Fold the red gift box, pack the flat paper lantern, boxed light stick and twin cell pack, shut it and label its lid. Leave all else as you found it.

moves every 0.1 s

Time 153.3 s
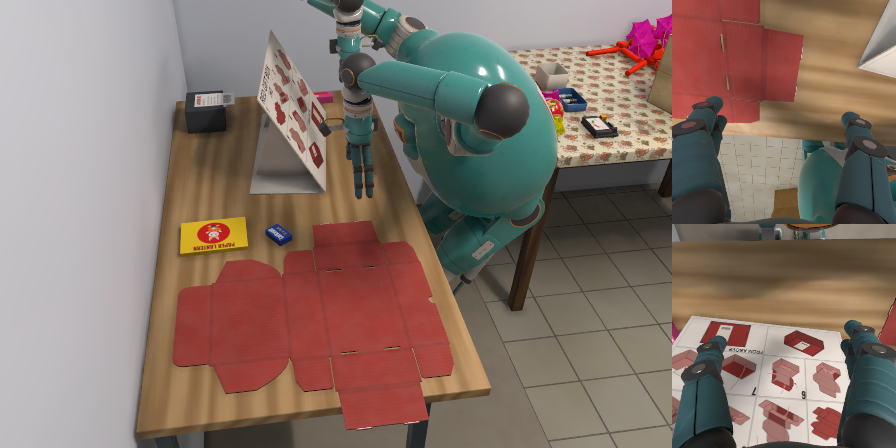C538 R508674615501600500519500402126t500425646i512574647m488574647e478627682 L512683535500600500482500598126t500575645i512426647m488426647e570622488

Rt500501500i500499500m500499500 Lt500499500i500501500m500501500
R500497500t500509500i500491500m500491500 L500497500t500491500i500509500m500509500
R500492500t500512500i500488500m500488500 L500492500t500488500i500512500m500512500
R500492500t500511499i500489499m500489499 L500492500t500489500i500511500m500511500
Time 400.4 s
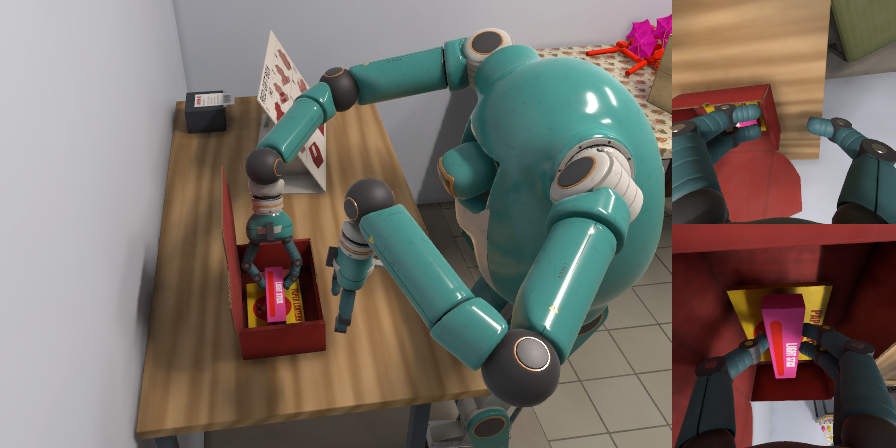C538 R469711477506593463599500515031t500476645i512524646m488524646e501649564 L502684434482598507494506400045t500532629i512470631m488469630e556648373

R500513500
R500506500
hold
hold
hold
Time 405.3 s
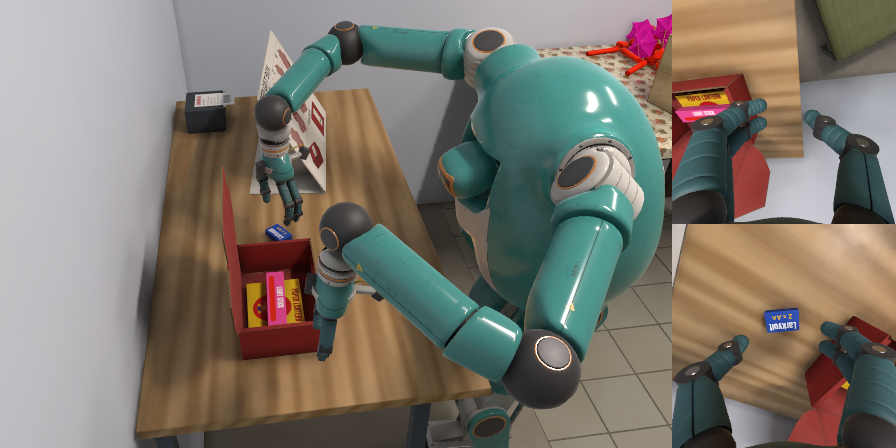C538 R469701527500600500563500422079t500451646i512548647m488548646e506634591 L495683419485599507495506400040t500531646i512474647m488474647e561645370

Lt500494498i500504499m500504499
Lt500498500i500498500m500498500
hold
R500505500500499500500
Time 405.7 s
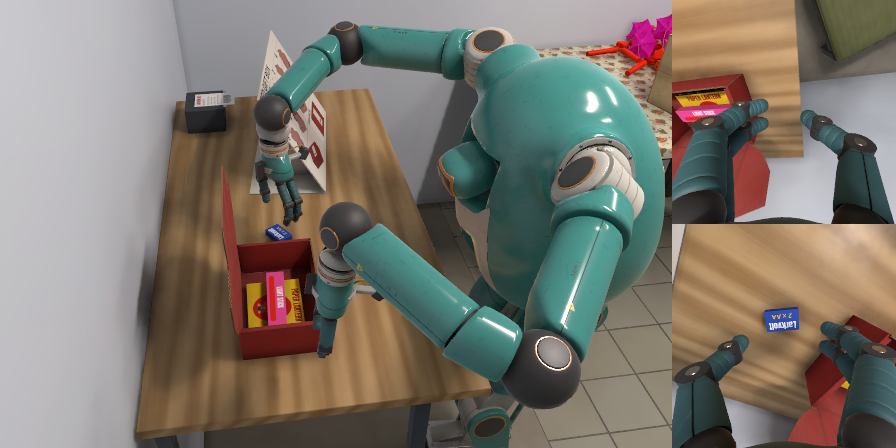C538 R468701527500600500563500422079t500451646i512548647m488548646e506634591 L495683419485599507495506400036t500527645i512475646m488475646e561645370

R499511500500498500500
R499517501500497500500
R498521501500497500500
R498523501500498500500
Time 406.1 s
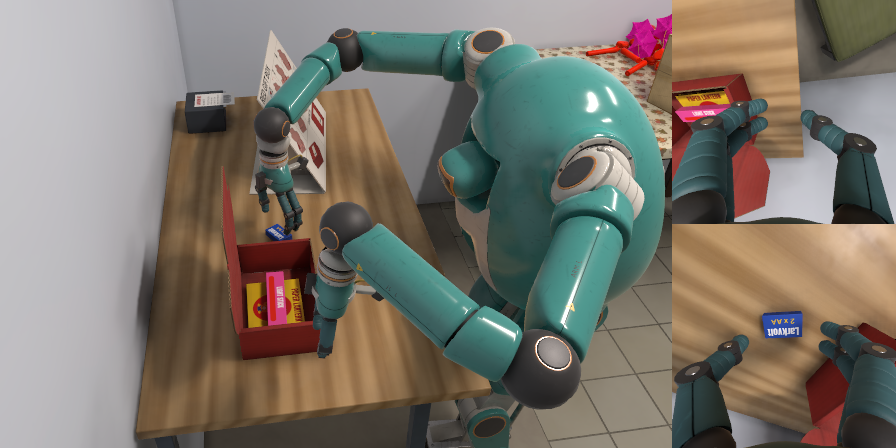C538 R468709527500600500566500425079t500451646i512548647m488548646e506637590 L495683419485599507495506400036t500527645i512474646m488474646e561645370

R500523500
R500518500
R500514500
R500511500
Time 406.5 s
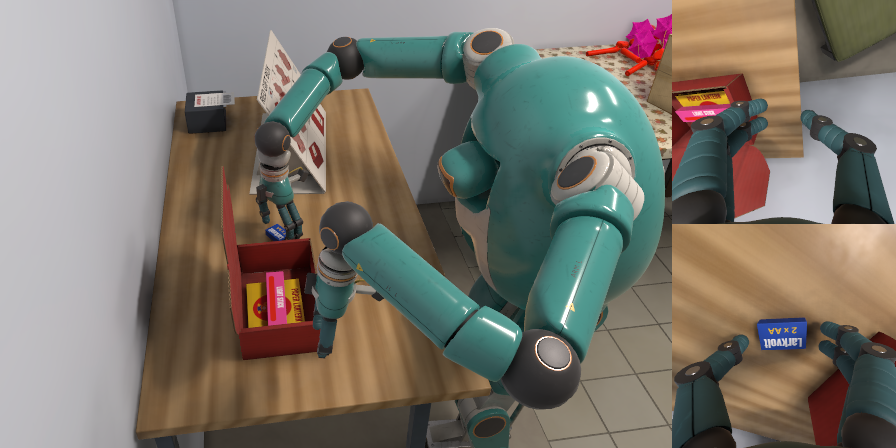C538 R468717527500600500566500425079t500451646i512548647m488548646e506642589 L495683419485599507495506400036t500527645i512474646m488474646e561645370

R500509500
R500505500
hold
hold
hold
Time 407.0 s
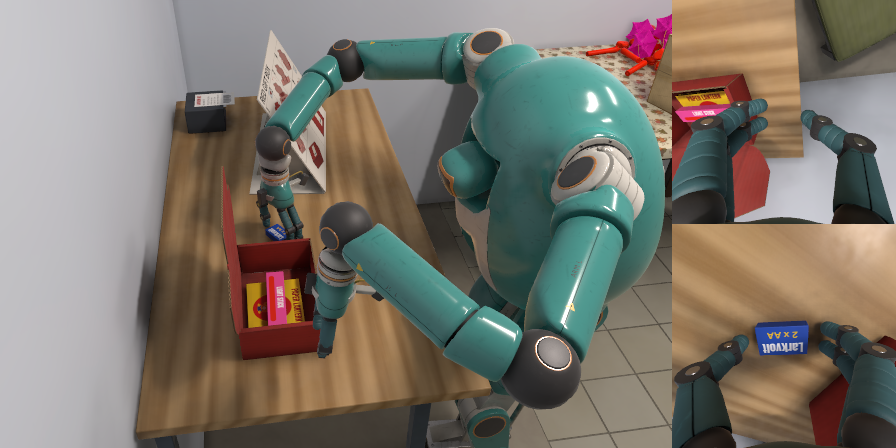C538 R468719527500600500566500425079t500451646i512548647m488548646e506643589 L495683419485599507495506400036t500527645i512474646m488474646e561645370

Rt500509500i500492500m500491500
Rt500513500i500488500m500487500
Ri500488500m500488500
Rt500511500i500488500m500489500
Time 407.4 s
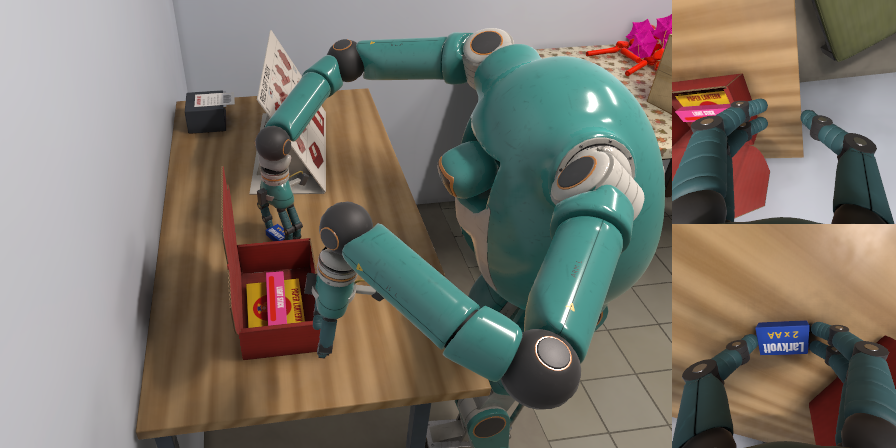C538 R468719527500600500566500425056t500463646i512536647m488536646e506643589 L495683419485599507495506400036t500527645i512474646m488474646e561645370

Rt500503500i500497500m500497500
Rt500508498i500495499m500494499
Rt500513497i500492498m500491498
Rt500513497i500490498m500490498
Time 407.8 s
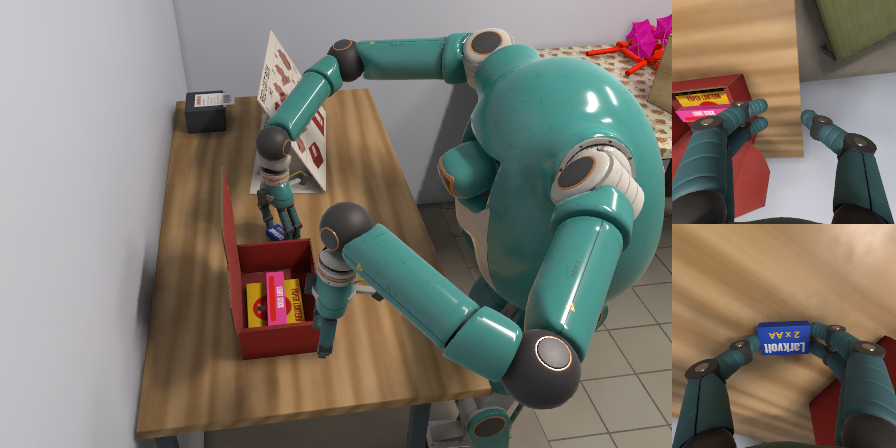C538 R468719527500600500566500425051t500466645i512534646m488534646e506643589 L495683419485599507495506400036t500527645i512474646m488474646e561645370

Rt500514497i500489498m500488498
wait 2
R500495500
R500489500
R500478499500501500500
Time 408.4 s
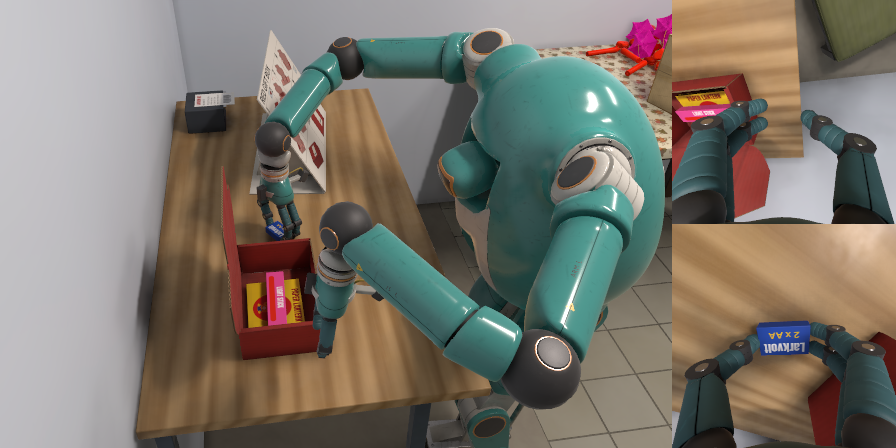C538 R468715527500600500566500425051t500466645i512534646m488534646e506642589 L495683419485599507495506400036t500527645i512474646m488474646e561645370

R502469497500503500500
R504462490500506500500e496479498
R506461483500510500500e494478492
R509466472500515500500
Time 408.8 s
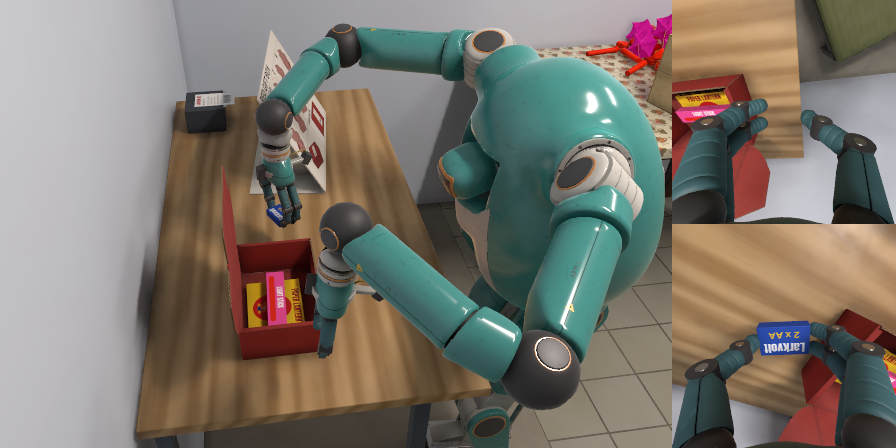C538 R470699522499600500556500417051t500466645i512534646m488534646e505634588 L495683419485599507495506400036t500527645i512474646m488474646e560645370

R511472460500519500500
R513482451500519499500
R513490445500518500500
R512496442499516500500e492499451
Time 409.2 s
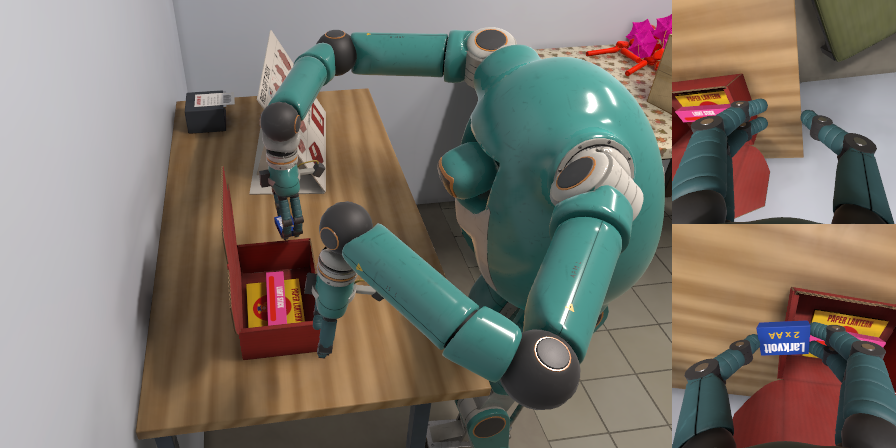C538 R475692500500600501532500405051t500466645i512534646m488534646e500632573 L495683419485599507495506400036t500527645i512474646m488474646e560645370

R511500442499513500500e496499448
R511503445500510500500
R510507450500508501500
R507514462499506501500 L500501500
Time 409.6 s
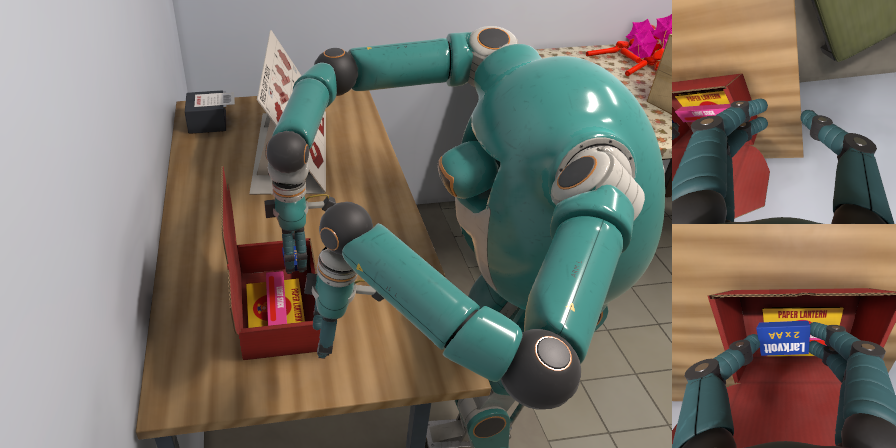C538 R480695477500600501517500402051t500466645i512534646m488534646e500633550 L495683419485599507495506400036t500527645i512474646m488474646e561645370

R504517474499504500500
R502512487
hold
hold
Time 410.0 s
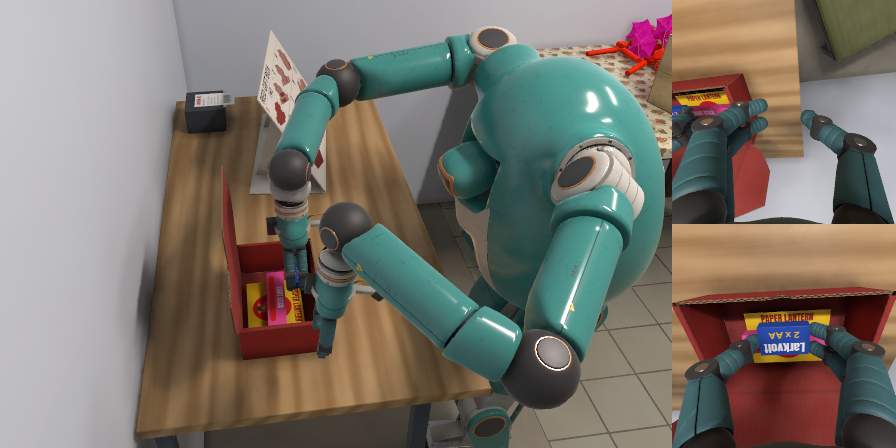C538 R481699472500600500515500401051t500466645i512534646m488534646e501636543 L495683419485599507495506400036t500527645i512474646m488474646e561645370

hold
R500506500
R500514500
R501522500
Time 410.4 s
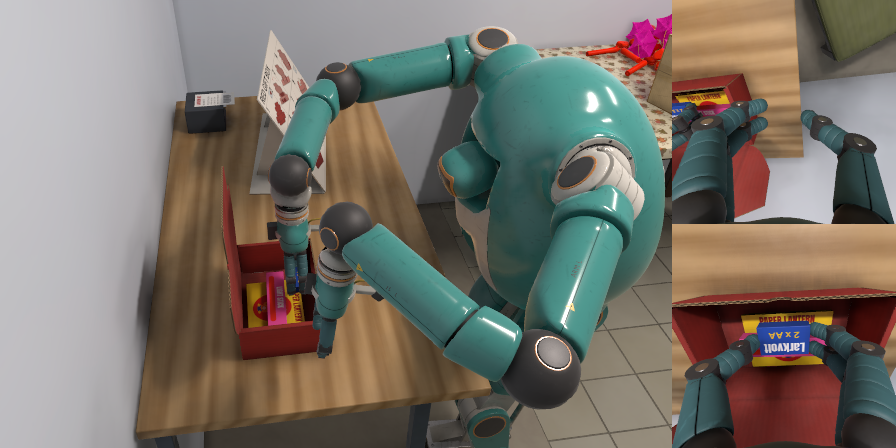C538 R481703472500600500515500401051t500466645i512534646m488534646e501637543 L495683419485599507495506400036t500527645i512474646m488474646e561645370

R502526501
R502525501
R501520500500500501500
R501515500
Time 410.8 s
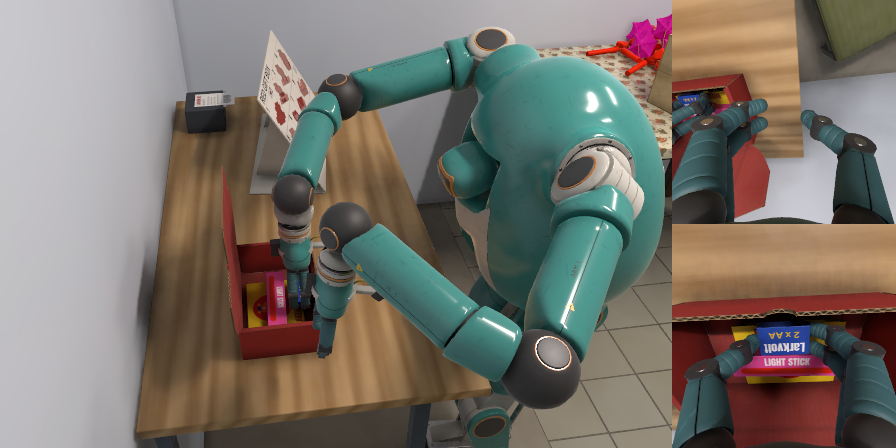C538 R481712472500600500515500401051t500466645i512534646m488534646e502643543 L495683419485599507495506400036t500527645i512474646m488474646e561645370

R500512500
hold
R500501500
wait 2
Rt500510498i500492499m500491499
Rt500503500i500497500m500497500
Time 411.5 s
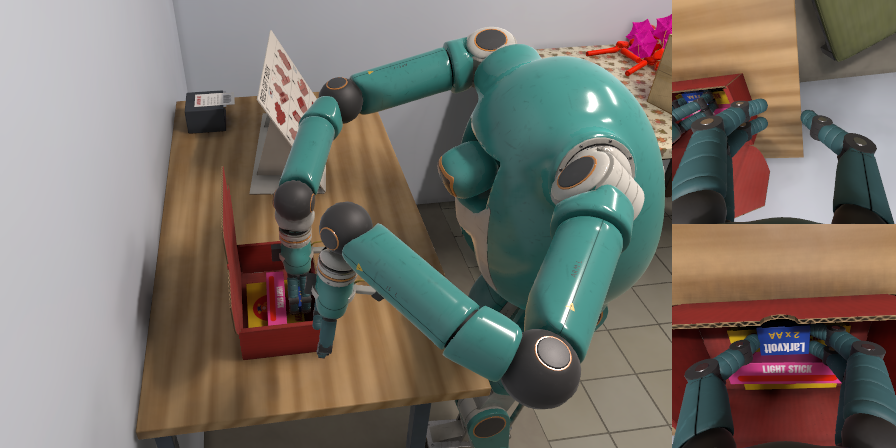C538 R481715472500600500515500401051t500466645i512534646m488534646e502645543 L495683419485599507495506400036t500527645i512474646m488474646e561645370

R500499500t500499500i500501500m500501500
R500497500t500498500i500502500m500502500
R500492500t500497500i500503500m500503500e498492500
R500486500t500496500i500504500m500504500
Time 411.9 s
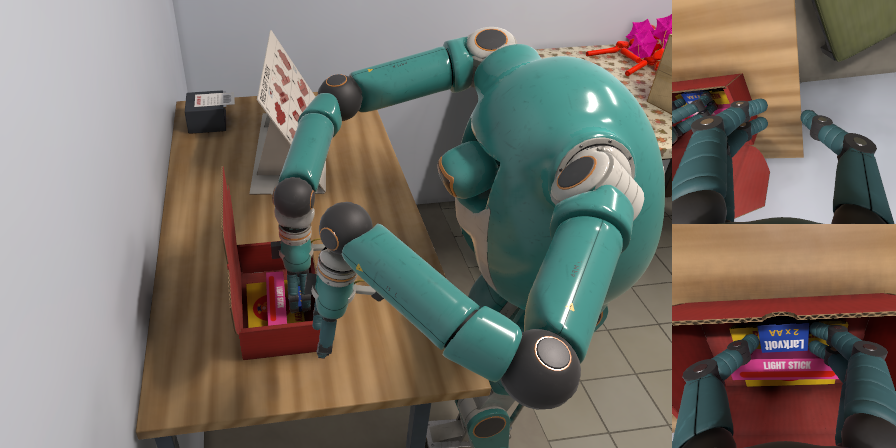C538 R481712472500600500515500401057t500462646i512537647m488536647e502643543 L495683419485599507495506400036t500527645i512474646m488474646e561645370

R501480500t500494500i500505500m500505500
R503475500
R503472501m500503500
R503471501t500499500
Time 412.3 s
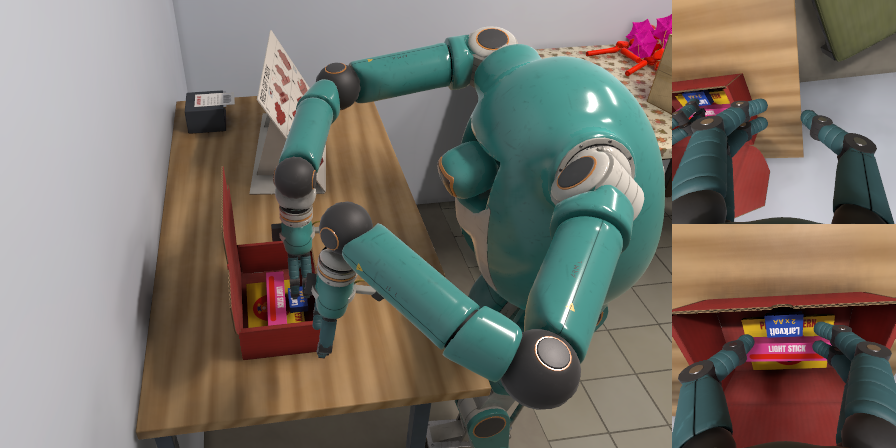C538 R482701472499600500515500401066t500457646i512541647m488541647e501638544 L495683419485599507495506400036t500527645i512474646m488474646e561645370

R502481500i500501500
R501494500
hold
hold
R498488502
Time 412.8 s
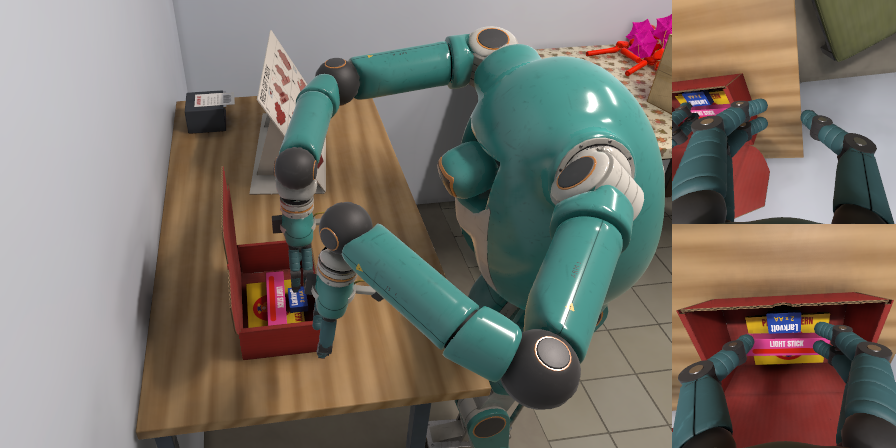C538 R483698472500600500515500401067t500457646i512541647m488541647e501635545 L495683419485599507495506400036t500527645i512474646m488474646e561645370

R495475507500499500500
R490467519499493501500
R486466531497486502500e496480535
R483467540496481503500e498481546
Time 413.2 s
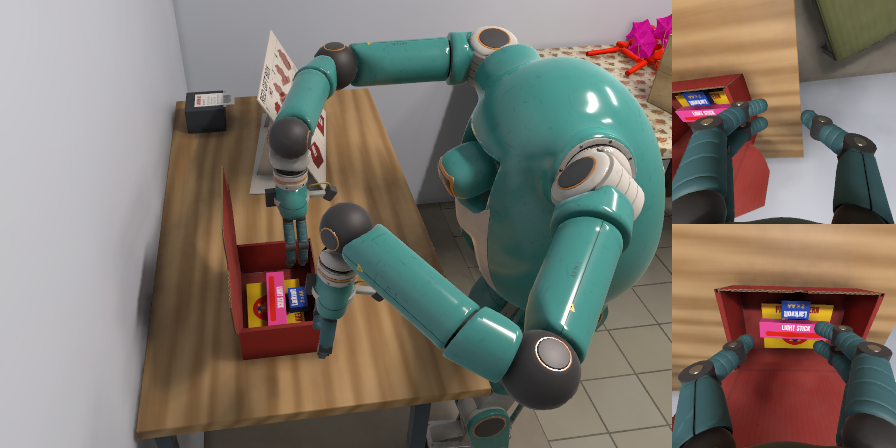C538 R479685480498600498525498403067t500457646i512541647m488541647e499628554 L495683419485599507495506400036t500527645i512474646m488474646e561645370

R482470546495477503500e501486551
R481473548495475503500
R481473549495475504500
R480473549495475504500
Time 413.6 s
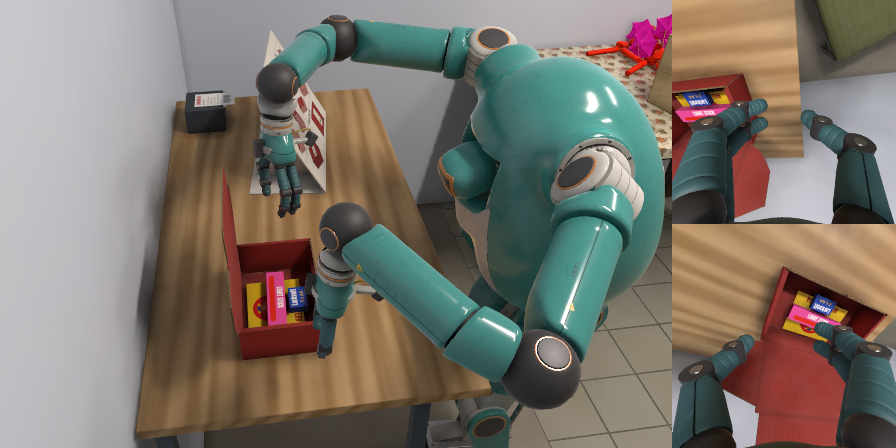C538 R470672500494599488558493419067t500457646i512541647m488541647e501623576 L495683419485599507495506400036t500527645i512474646m488474646e561645370

R482476546495476504500
R489485528497485503500
hold
R499500499501499500500
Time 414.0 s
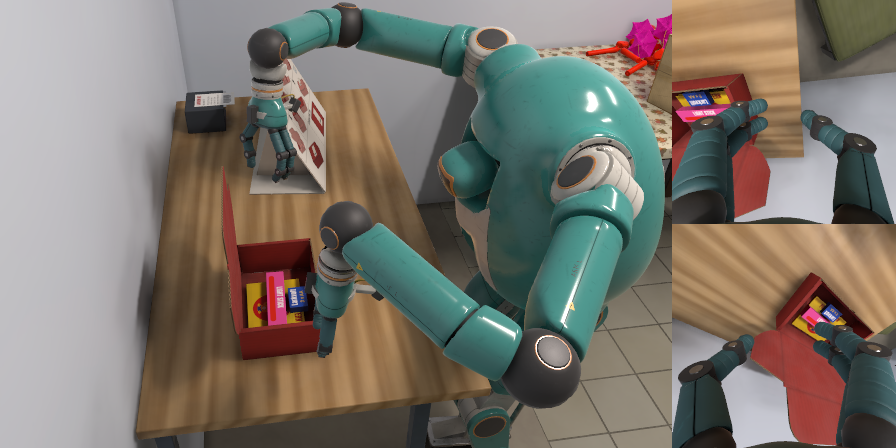C538 R466666513494598481575492435067t500457646i512541647m488541647e505622588 L495683419485599507495506400036t500527645i512474646m488474646e561645370

hold
R500500500
hold
B497505500
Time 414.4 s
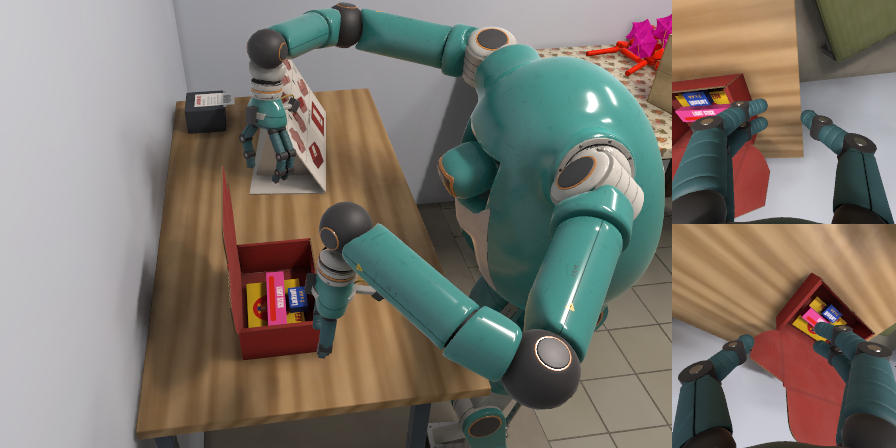C538 R465666513494598482576493435067t500457646i512541647m488541647e505622588 L495683419485599507495506400036t500527645i512474646m488474646e561645370

B491513500
B486521500
B485525500
B486523501
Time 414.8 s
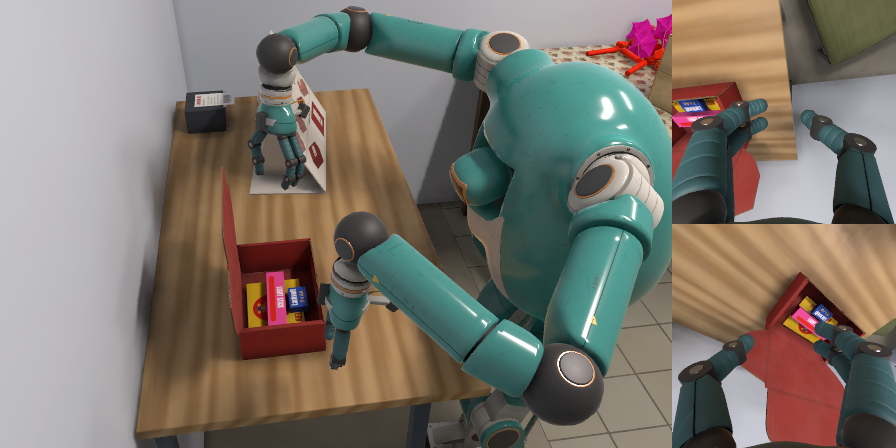C538 R472665506494598482576493435067t500457646i512541647m488541647e511622581 L501683412485599507495506400036t500527645i512474646m488474646e566645363

B490516501
hold
hold
R498501503
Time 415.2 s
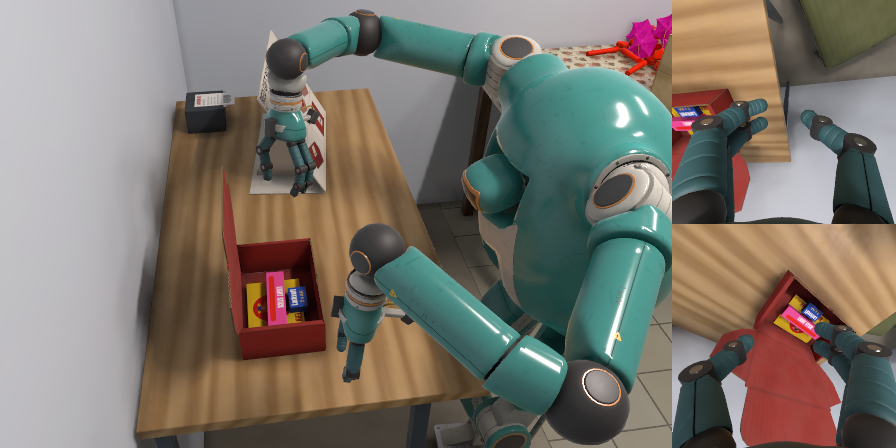C538 R475665502494598482576493435067t500457646i512541647m488541647e514622576 L504683408485599507495506400036t500527645i512474646m488474646e570645359

hold
hold
hold
hold
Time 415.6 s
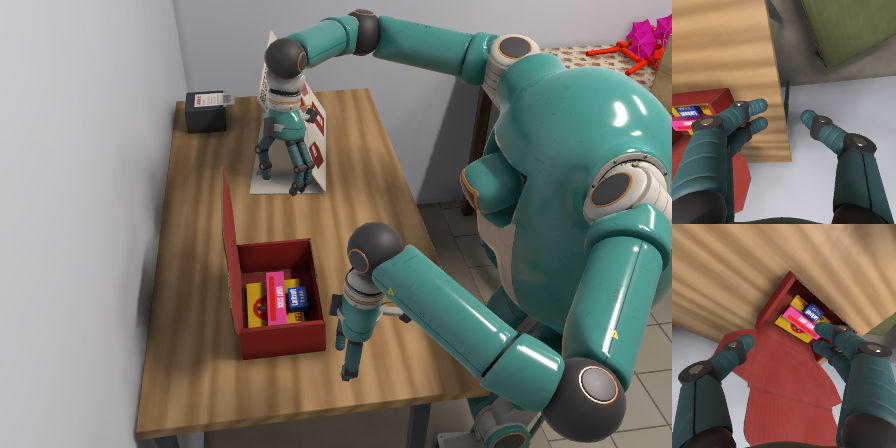C538 R475665502494598482576493435067t500457646i512541647m488541647e514622577 L504683408485599507495506400036t500527645i512474646m488474646e570645360

hold
R496498504499496501500t500508500i500492500m500492500 L494495503501506501500
R492496507498492501500t500512500i500488500m500488500 L487489505501513502500
R487494512497488501500t500512500i500488500m500488500 L479483509502520503500
